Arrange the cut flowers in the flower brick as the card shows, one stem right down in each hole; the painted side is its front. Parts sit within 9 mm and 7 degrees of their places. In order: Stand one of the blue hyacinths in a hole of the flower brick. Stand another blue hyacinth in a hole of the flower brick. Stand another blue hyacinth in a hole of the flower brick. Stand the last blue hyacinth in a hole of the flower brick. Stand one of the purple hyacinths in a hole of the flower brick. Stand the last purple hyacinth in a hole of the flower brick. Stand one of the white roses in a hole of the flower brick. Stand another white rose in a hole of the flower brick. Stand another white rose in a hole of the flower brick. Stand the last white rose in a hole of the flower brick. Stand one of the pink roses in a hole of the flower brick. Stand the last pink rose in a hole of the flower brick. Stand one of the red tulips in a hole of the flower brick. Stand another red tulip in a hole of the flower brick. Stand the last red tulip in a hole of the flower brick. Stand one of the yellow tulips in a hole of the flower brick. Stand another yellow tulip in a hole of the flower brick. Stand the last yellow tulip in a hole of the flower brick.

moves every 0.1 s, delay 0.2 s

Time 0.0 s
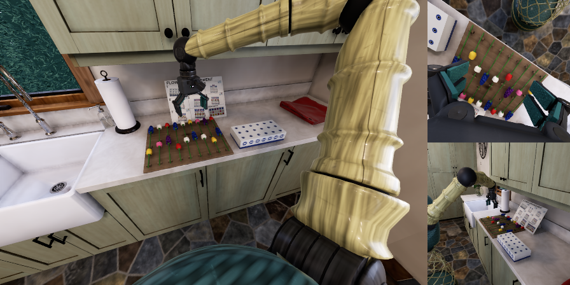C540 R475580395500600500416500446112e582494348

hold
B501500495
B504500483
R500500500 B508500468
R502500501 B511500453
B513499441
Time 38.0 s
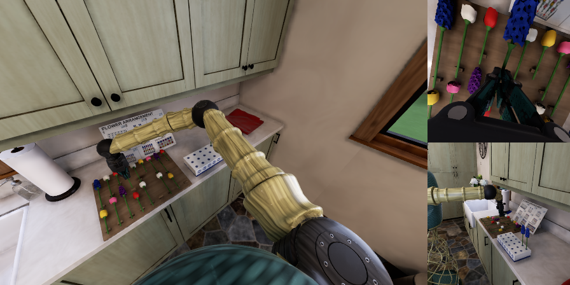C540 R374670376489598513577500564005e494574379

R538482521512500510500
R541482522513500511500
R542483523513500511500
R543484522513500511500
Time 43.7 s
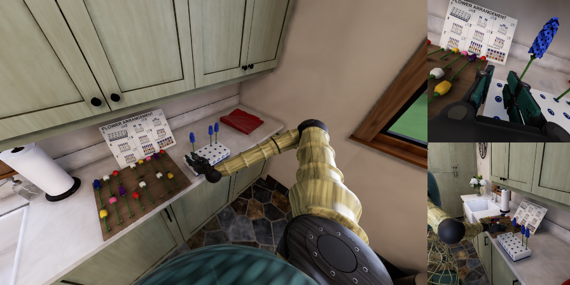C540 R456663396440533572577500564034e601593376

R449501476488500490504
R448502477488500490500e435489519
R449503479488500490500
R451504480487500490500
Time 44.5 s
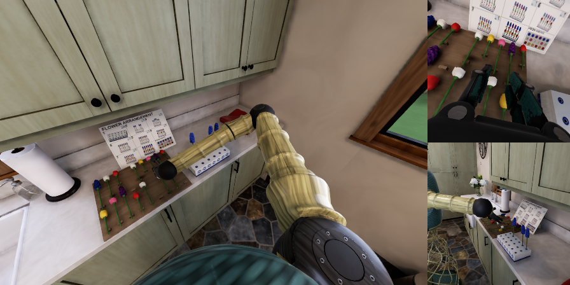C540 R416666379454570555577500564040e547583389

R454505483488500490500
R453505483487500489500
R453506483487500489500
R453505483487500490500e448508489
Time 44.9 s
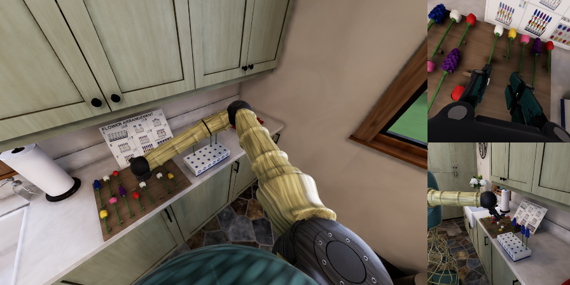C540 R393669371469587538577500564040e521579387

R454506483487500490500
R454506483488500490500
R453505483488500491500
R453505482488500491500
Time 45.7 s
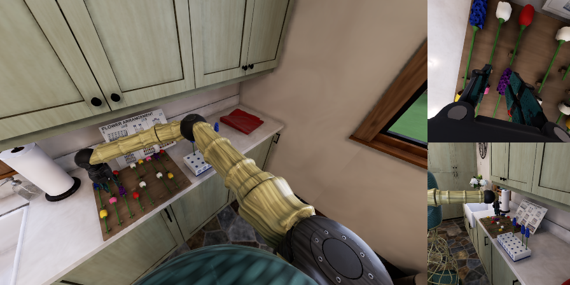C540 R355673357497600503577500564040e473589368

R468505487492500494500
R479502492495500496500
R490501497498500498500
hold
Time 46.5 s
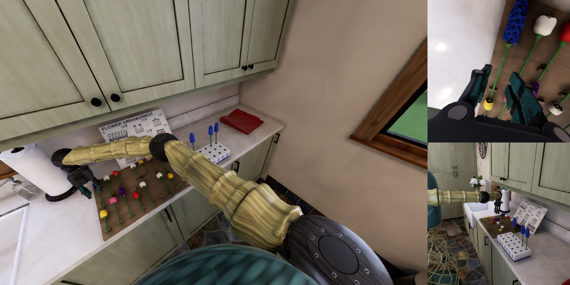C540 R339676351508599490577500564040e453596351

R501512498
R502519498
R501522498
R501521499
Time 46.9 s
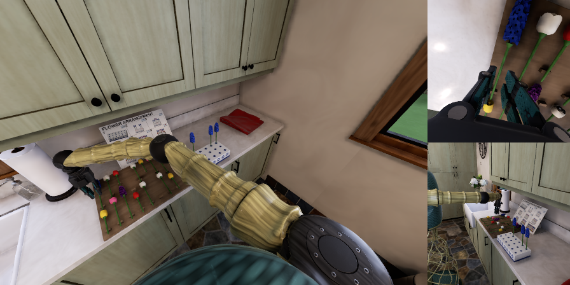C540 R340680351508599490577500564023e453599350

R501516499
R500509500
R500504500
hold
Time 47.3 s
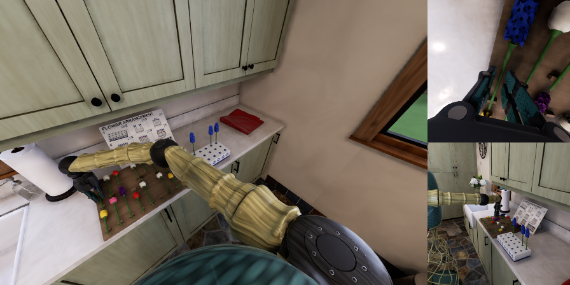C540 R340688350508599490577500564023e452603349

R500500500500500500478
hold
hold
hold
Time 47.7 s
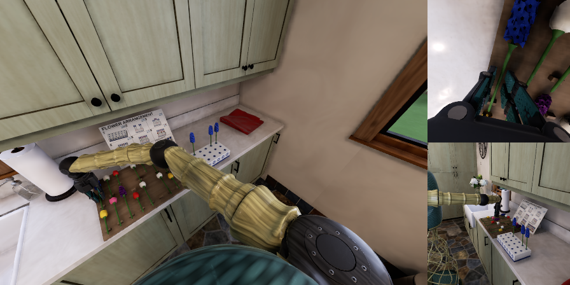C540 R340688350508599490577500564005e452603348

hold
R501497500501500501500
R501492500502500502500
R501479499506500505500
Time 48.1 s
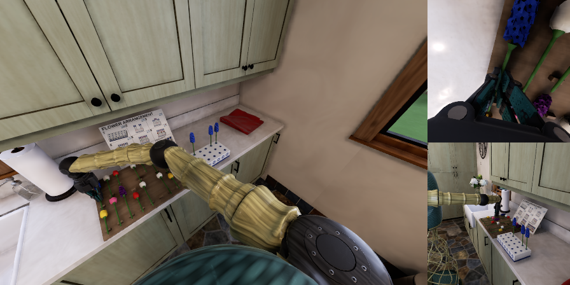C540 R340687350508599491577500564005e453602349

R501468498511500508500
R502465498513500511500
R503471496511499510500
R502483497506499506500
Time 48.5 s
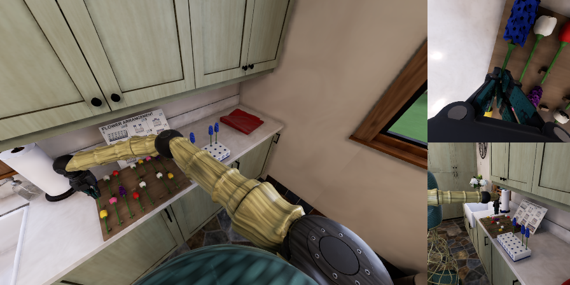C540 R340676350496600505577500564005e460591357

R500495499502500502500
hold
hold
R500499500
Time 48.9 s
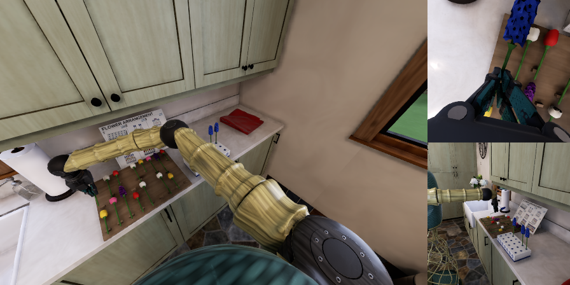C540 R341672349491599511577500564005e463587360

hold
R500499501
hold
hold
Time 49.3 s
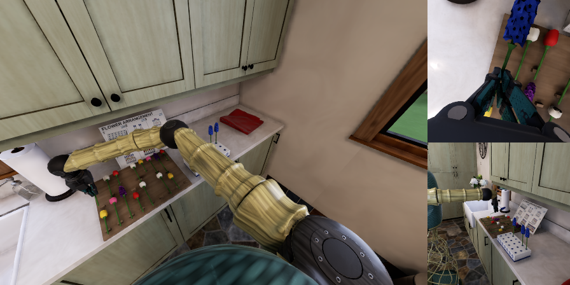C540 R341672349491599510577500564005e462587360

hold
R506498503502500501500
R512496508503500503500
R523491516505500505500
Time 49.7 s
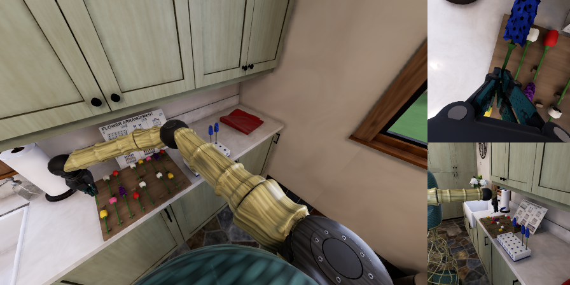C540 R342671350491599512577500564005e464586361

R533488522508500506500e537484527
R539486526510500508500e546482529
R541487527510500508500e548483527
R542486527510500508500e551482525
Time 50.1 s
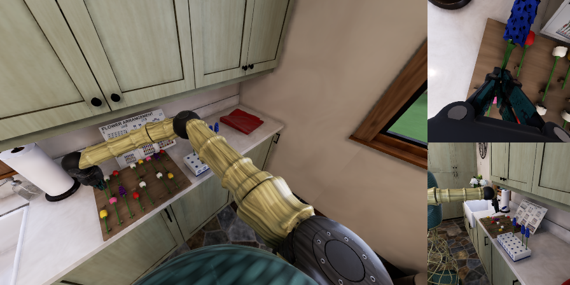C540 R355666359481595523577500564005e479579372

R543487527510500508500e550485522
R544488527510500509500
R544489526511500509500
R544488526511500508500
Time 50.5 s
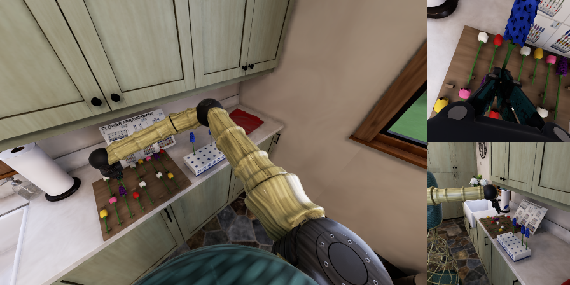C540 R374661371468587537577500564005e502573382

R544490525511500508500
R544491525511500509500
R545492525511500509500
R545493526511501509500e556511506
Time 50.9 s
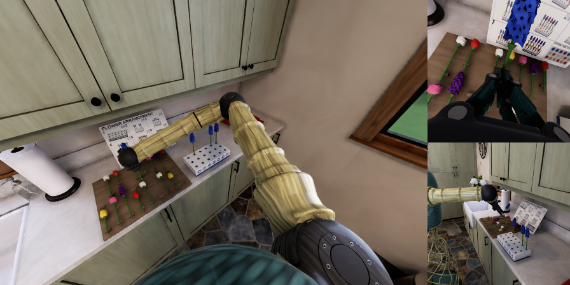C540 R395656384456573552576500565005e525570387

R545495525511501509500
R545496524511500509500
R544497523511500509500
R543498523511500509500
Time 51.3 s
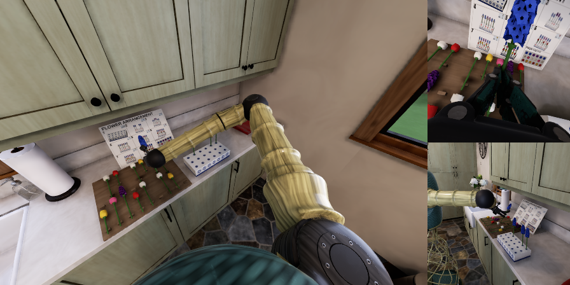C540 R415653394447557563576500564005e550574389

R543499523511500509500
R543500523511500509500
R543502522511500509500
R543502522511500509500
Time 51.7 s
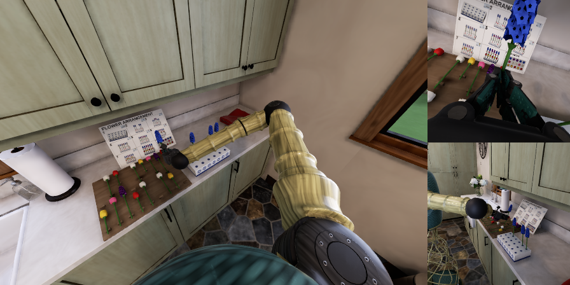C540 R434652404440538570576500565005e574581386

R542503522511501509500
R538504520510501508500
R533504517509500507500
R524503513507500505500
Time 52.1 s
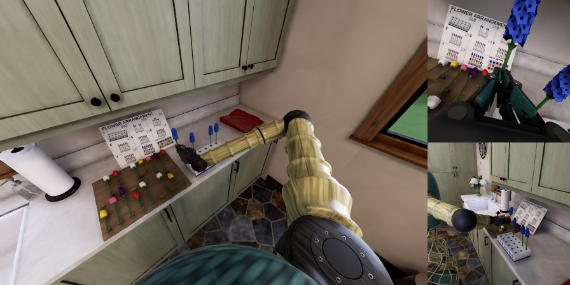C540 R450653412437522575577501564005e594589379

R514502508504500503500
R506501503502500501500
hold
R499500500
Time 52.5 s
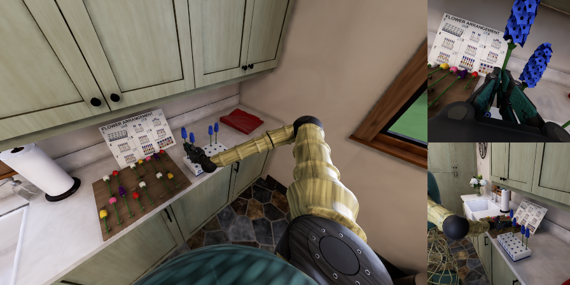C540 R457654416436513576576500565005e601592375

hold
hold
hold
R499500499
hold
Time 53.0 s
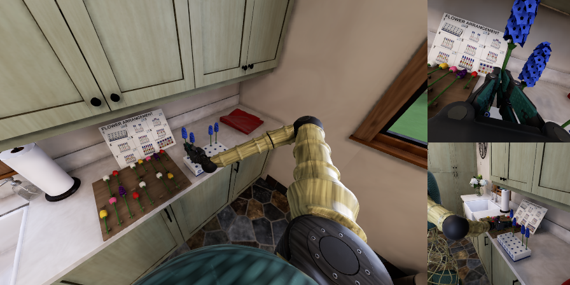C540 R457654416436513576576500564005e601592375

R499500499
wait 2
R500504499
R500508499
R500512499
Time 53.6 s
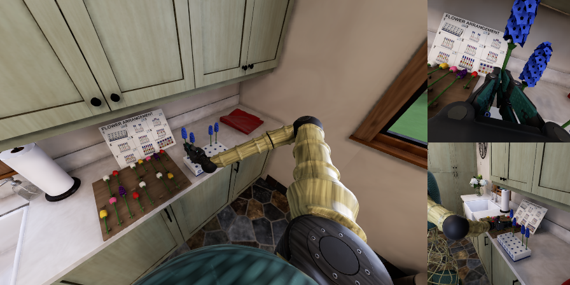C540 R457654416436513576576500564005e601592376

R500515499
R500519499
R500521500
R500520500
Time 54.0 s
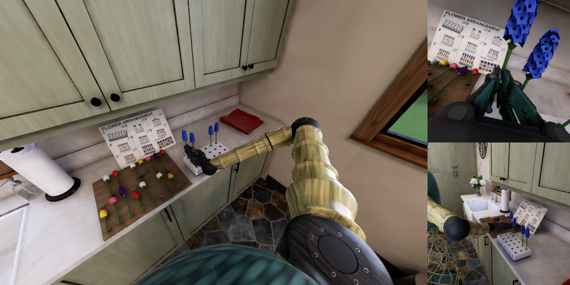C540 R457660416436513576576500565005e599595376

R500517500
R499510499
hold
hold
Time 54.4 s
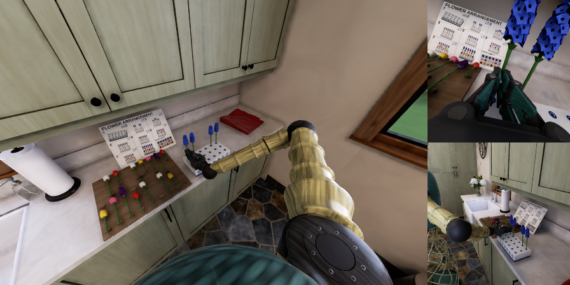C540 R457669416436513576576500564005e597598377

R500499499
hold
hold
R500499500500500500520
hold
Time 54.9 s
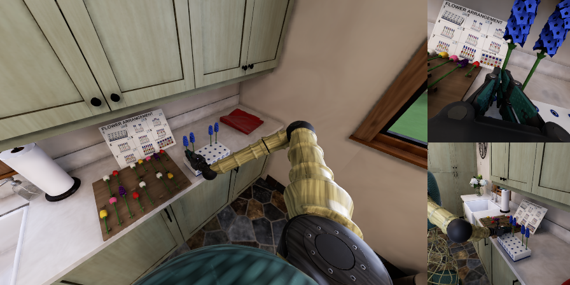C540 R457669415436513576576500564005e597598377

hold
hold
hold
hold
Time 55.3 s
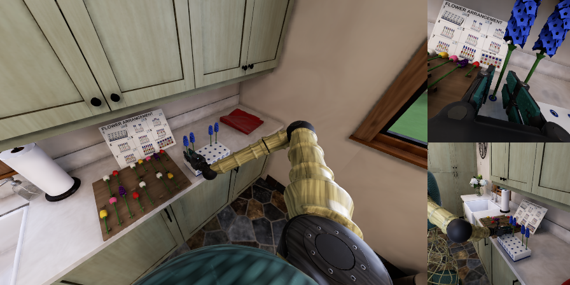C540 R457669416436513576576500564026e597598377

R502500497
R506500492
R511497483499500499500
R515491471496500497500
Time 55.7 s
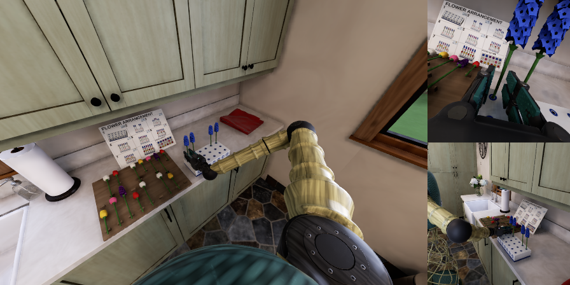C540 R459669414436513576577500564026e598598376

R513485467493501494503
R504481469489500491500
R495485476487500489507
R488492483486500488500
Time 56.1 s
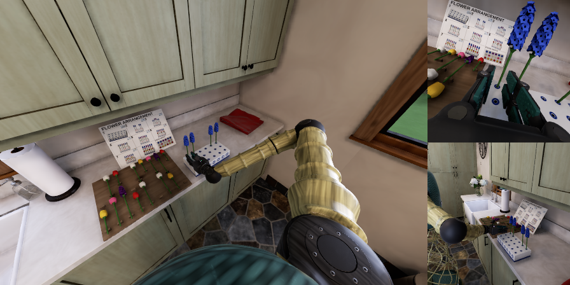C540 R463663402438526574577500564029e605592374

R484499489485500488507e481481510
R482503494485500488500
R480505497486500488500
R477505500486500488500
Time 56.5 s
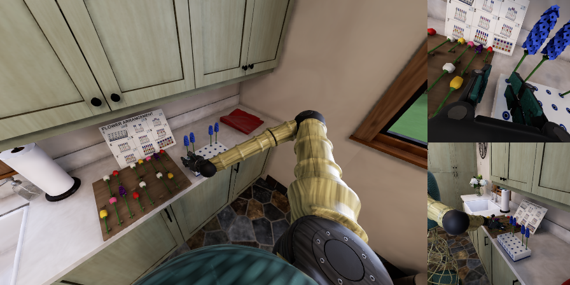C540 R458662396445551566577501564040e598583377

R475506502486500488500
R475506505486500488500
R475506507485500488500
R474507507485500488500
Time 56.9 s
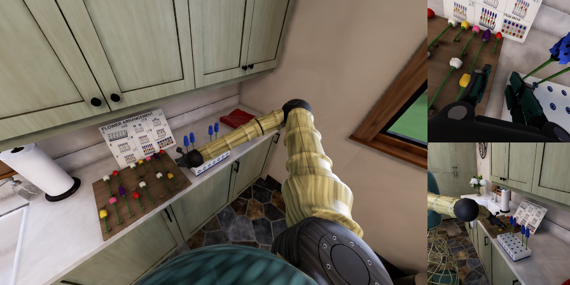C540 R448665397456572553577500564040e581573383

R474508507486500487500
R474508508486501488500
R473506509486501488500e454491505
R474507509486500488500
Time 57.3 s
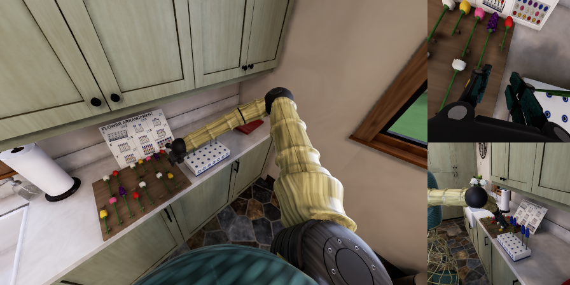C540 R436669401471589535577500564040e561564387

R474508509486500488500
R474509509486500488500
R473508509486500489500
R473508508486501489500
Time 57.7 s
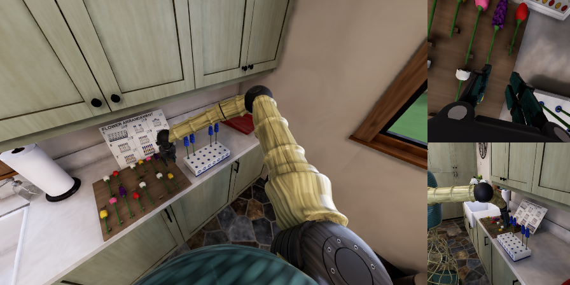C540 R425673405488598515577499564040e540565388

R476507508487500489500
R479506507489500491500
R484504505492500493500
R489502503495500496500
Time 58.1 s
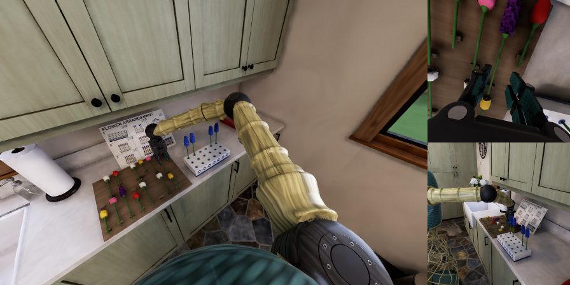C540 R414677409504600495577500564040e521572387

R494501501498500498500
hold
hold
R501500500500500500500
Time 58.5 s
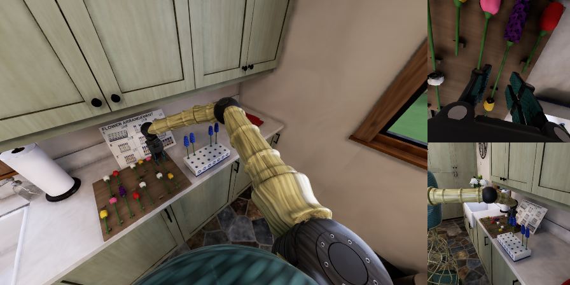C540 R411677409508599490577500564040e514575385

hold
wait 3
R500500501
R501500501
hold
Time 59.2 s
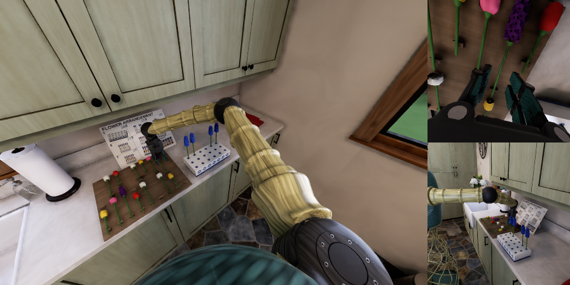C540 R411678409508599490577500564040e514575386

hold
hold
R499506500500500500482
R499513500
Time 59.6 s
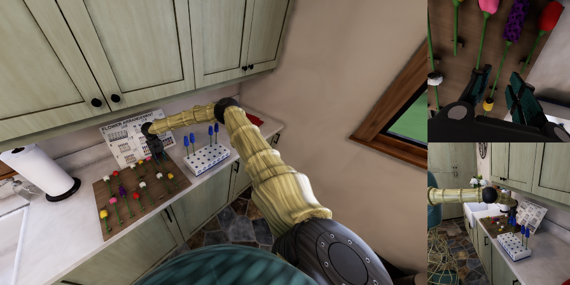C540 R411678410508599490577500564040e515575386

R499519499
R499520499
R500517499
R500510500
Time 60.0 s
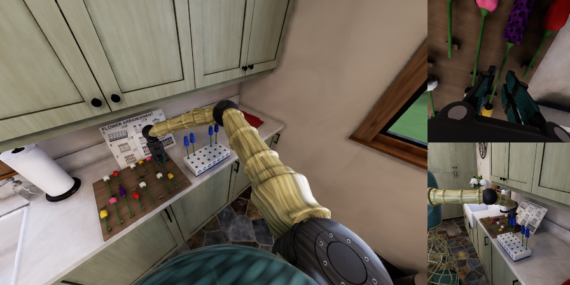C540 R411685410508599490577500564022e513580385

R500505499
hold
hold
R499500500500500500478
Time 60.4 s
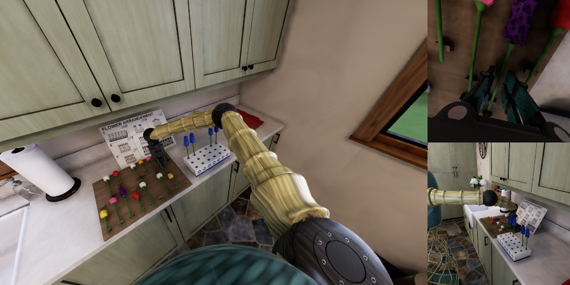C540 R411688410508599490577500564022e512581385

hold
hold
R500499499
hold
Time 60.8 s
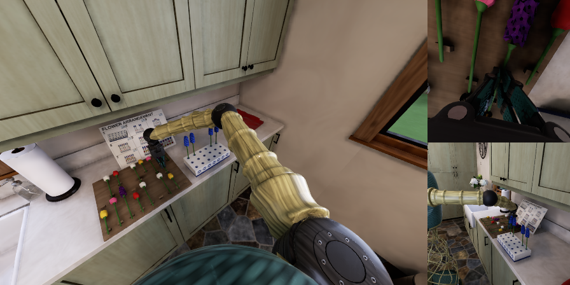C540 R411688410508599490577500564005e512581385

R500496500501500500500
R500492500502500501500
R501480499506500505500
R502468498511500509500
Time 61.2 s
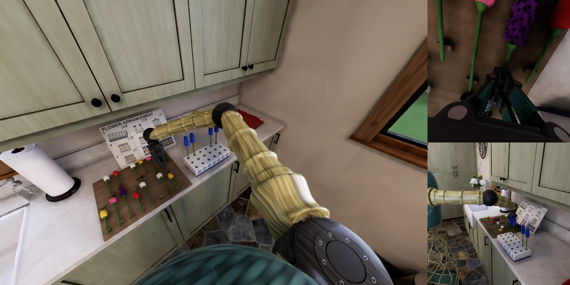C540 R411687410508599491577500564005e513580385

R502464497513500511500
R503470496511500510500
R501484497507500506500
R499495500
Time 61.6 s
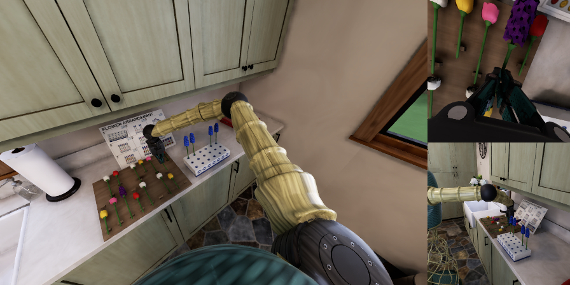C540 R412673409493599509577500564005e525567387

hold
hold
R504497498502500502500
R509494497505500504500
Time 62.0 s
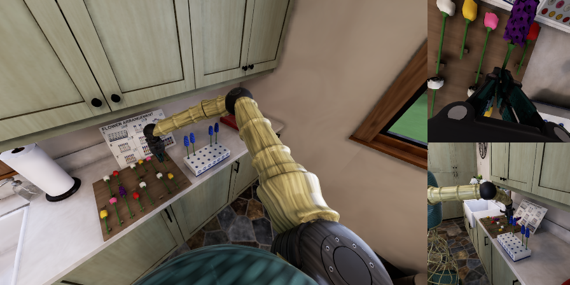C540 R412672409492599511577500564005e526565387

R518491495508500507500e531489501
R524488493511500510500e542488501
R529485491513500511500e549488500
R531484489514500511500
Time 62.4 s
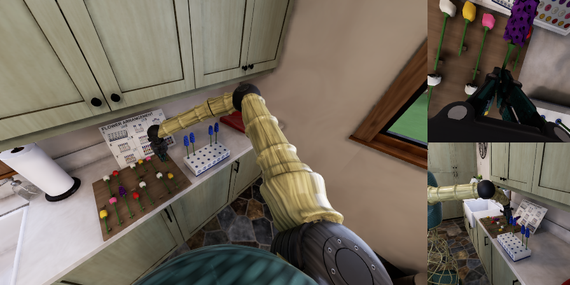C540 R419667407481596523577500564005e539560387

R531486488514500512500
R531487487514499512500
R532488487515500512500
R533489488515500512500
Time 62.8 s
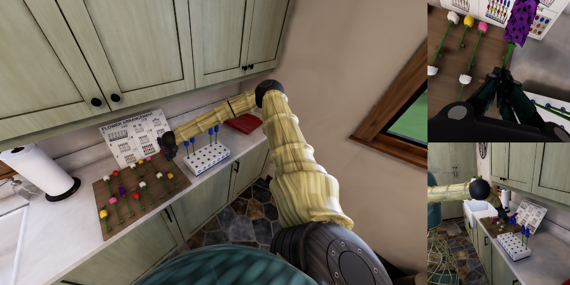C540 R433661402465584542577500564005e561558386

R533489489515500512500
R534490490515500512500
R535491492515500512500
R537492496515500513500
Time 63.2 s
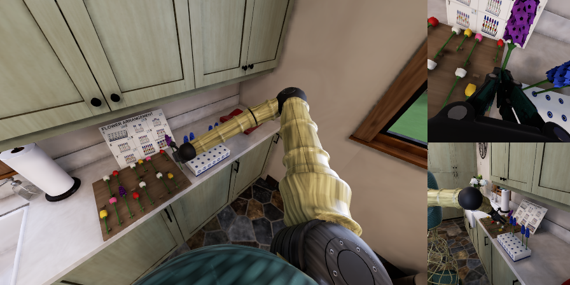C540 R447656397451565558577500564005e583567382

R540494503516500513500
R542495511516500512500
R542496523514501511500
R540498534512501509500
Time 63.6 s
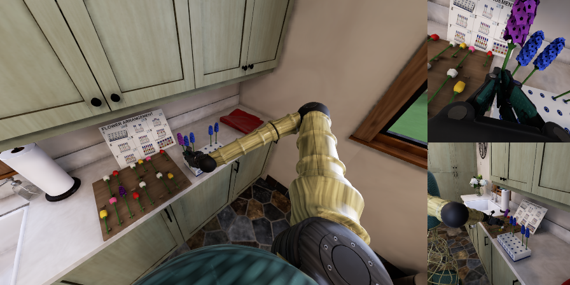C540 R464652398441540570577500564005e607579373

R535500543510500507500
R530501548508500506500
R524503550506500505500
R520504550505500504500
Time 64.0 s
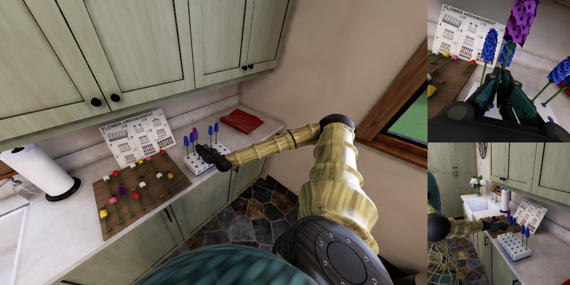C540 R479652415437522575577500564005e622584363

R515505547504501503500
R509505541503501502500
R503504529
R501502517501500500500
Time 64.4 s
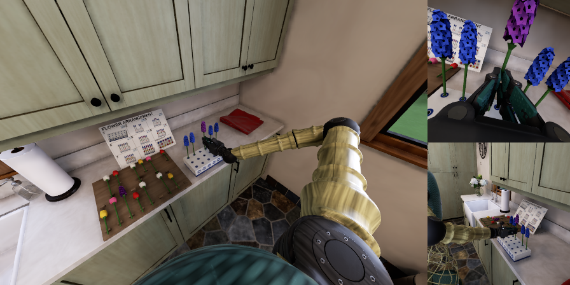C540 R486654435436514576577500564005e623586362

R500500507
hold
R499499500
hold
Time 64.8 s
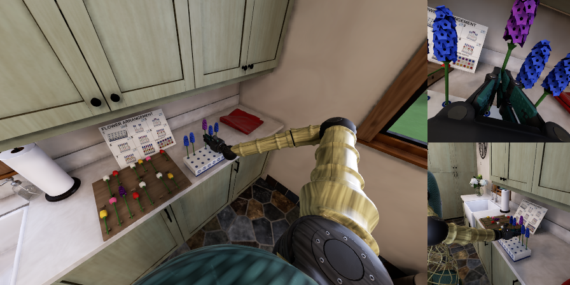C540 R486654439436513576577500564005e622586363

hold
hold
R499499499
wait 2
R499500499
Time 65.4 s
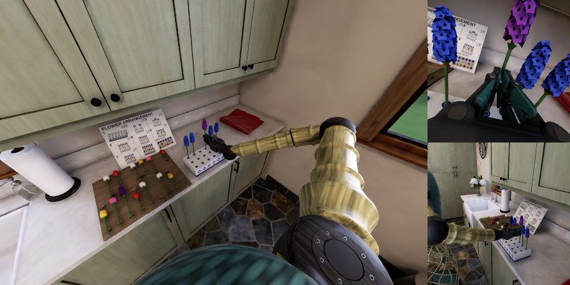C540 R486654440436513576577500564005e622586363

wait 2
R499503499
R500507499
R500512499
R500515499
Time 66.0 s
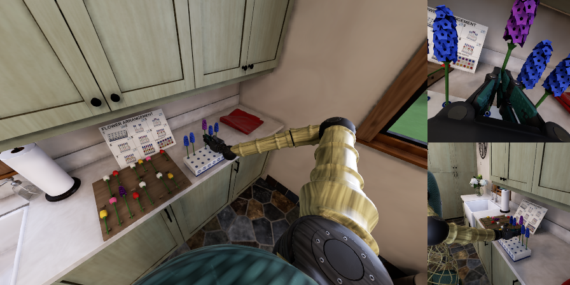C540 R486656439436513576577500564005e621587364

R499519499e495510503
R499521499
R500521500
R500517500
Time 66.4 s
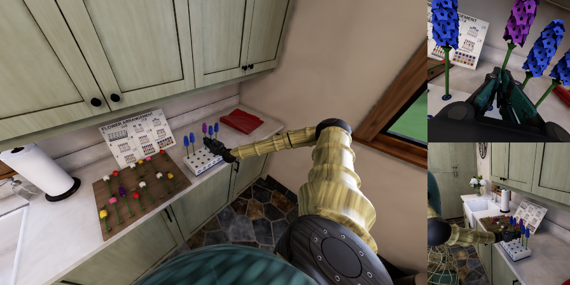C540 R486663439436513576577500564005e619590365

R499509499
hold
R500500499
hold
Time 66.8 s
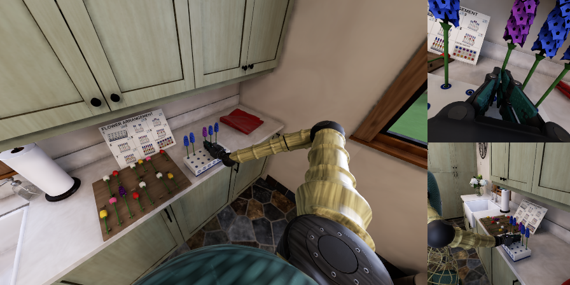C540 R486669439436513576577500564005e617592366

hold
hold
R500499499500500500520
R500499499
hold
